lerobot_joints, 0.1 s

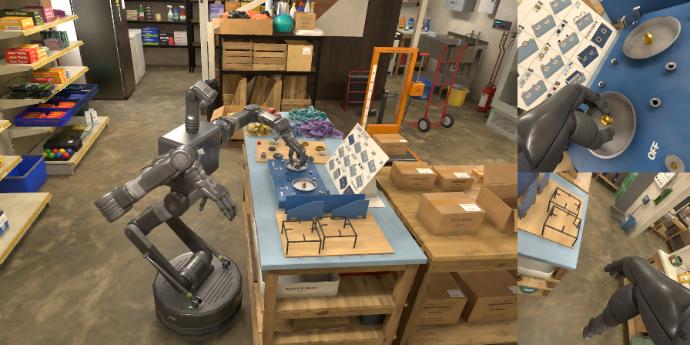R joints 122 85 -77 111 -84 90 -162, 390 -401 243, 0 0 -100, 99 17 0, 96, tips 15 -12 123, 21 106 124, 4 106 125, -13 107 122, -28 104 102. L joints 85 88 -73 125 72 -66 38, 421 361 69, 0 0 -100, -100 6 0, 21, tips 15 -29 124, 24 -65 125, 7 -65 125, -10 -40 65, -21 -39 58. Torso joints 237. Base. Camera 919 -1264 962, -35 80 -49, 91 42 3
{"right_j1.pos": 122.1, "right_j2.pos": 85.5, "right_j3.pos": -77.2, "right_j4.pos": 111.5, "right_j5.pos": -84.3, "right_j6.pos": 90.5, "right_j7.pos": -161.6, "right_grip.pos": 100, "right_thumb_x.pos": 15.0, "right_thumb_y.pos": -12.0, "right_thumb_z.pos": 123.1, "right_index_x.pos": 21.1, "right_index_y.pos": 105.6, "right_index_z.pos": 124.2, "right_middle_x.pos": 4.0, "right_middle_y.pos": 106.3, "right_middle_z.pos": 125.3, "right_ring_x.pos": -12.5, "right_ring_y.pos": 106.7, "right_ring_z.pos": 121.6, "right_little_x.pos": -28.1, "right_little_y.pos": 104.4, "right_little_z.pos": 102.2, "left_j1.pos": 85.3, "left_j2.pos": 87.8, "left_j3.pos": -73.1, "left_j4.pos": 125.4, "left_j5.pos": 72.0, "left_j6.pos": -65.8, "left_j7.pos": 37.8, "left_grip.pos": 22, "left_thumb_x.pos": 15.0, "left_thumb_y.pos": -28.7, "left_thumb_z.pos": 124.4, "left_index_x.pos": 23.5, "left_index_y.pos": -65.1, "left_index_z.pos": 125.2, "left_middle_x.pos": 6.5, "left_middle_y.pos": -65.2, "left_middle_z.pos": 124.9, "left_ring_x.pos": -9.7, "left_ring_y.pos": -40.2, "left_ring_z.pos": 65.2, "left_little_x.pos": -21.2, "left_little_y.pos": -39.0, "left_little_z.pos": 58.5, "t1.pos": 236.5, "forward.pos": 0.0, "left.pos": 0.0, "turn_left.pos": 0.0}

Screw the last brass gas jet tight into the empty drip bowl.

{"right_j1.pos": 122.2, "right_j2.pos": 85.5, "right_j3.pos": -77.2, "right_j4.pos": 111.4, "right_j5.pos": -84.3, "right_j6.pos": 90.5, "right_j7.pos": -161.6, "right_grip.pos": 100, "right_thumb_x.pos": 14.9, "right_thumb_y.pos": -12.0, "right_thumb_z.pos": 123.1, "right_index_x.pos": 21.1, "right_index_y.pos": 105.6, "right_index_z.pos": 124.2, "right_middle_x.pos": 3.9, "right_middle_y.pos": 106.3, "right_middle_z.pos": 125.3, "right_ring_x.pos": -12.6, "right_ring_y.pos": 106.7, "right_ring_z.pos": 121.6, "right_little_x.pos": -28.2, "right_little_y.pos": 104.3, "right_little_z.pos": 102.2, "left_j1.pos": 89.3, "left_j2.pos": 80.6, "left_j3.pos": -76.3, "left_j4.pos": 129.5, "left_j5.pos": 59.0, "left_j6.pos": -85.7, "left_j7.pos": 72.7, "left_grip.pos": 20, "left_thumb_x.pos": 15.0, "left_thumb_y.pos": -29.7, "left_thumb_z.pos": 124.4, "left_index_x.pos": 23.5, "left_index_y.pos": -64.5, "left_index_z.pos": 125.1, "left_middle_x.pos": 6.6, "left_middle_y.pos": -65.3, "left_middle_z.pos": 124.8, "left_ring_x.pos": -9.9, "left_ring_y.pos": -39.8, "left_ring_z.pos": 65.9, "left_little_x.pos": -21.1, "left_little_y.pos": -39.0, "left_little_z.pos": 59.9, "t1.pos": 236.1, "forward.pos": 0.0, "left.pos": -0.1, "turn_left.pos": 0.0}
